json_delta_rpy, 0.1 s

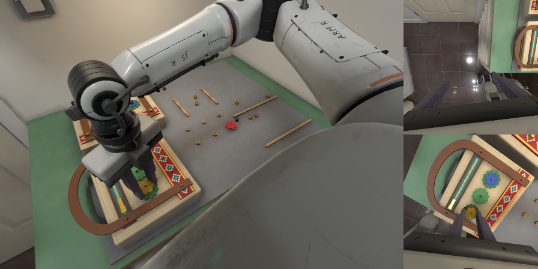R 369 -93 82, -1 -1 -100, 27 -96 0, 32. L 380 300 247, 0 0 -100, 0 -100 0, 128. Base. Head -41 48. Camera 129 -52 489, 50 -44 -75, -66 -75 0

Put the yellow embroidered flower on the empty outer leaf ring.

{"right": {"position": {"x": -0.1, "y": 0.0, "z": -1.9}, "grip": 0.00}}
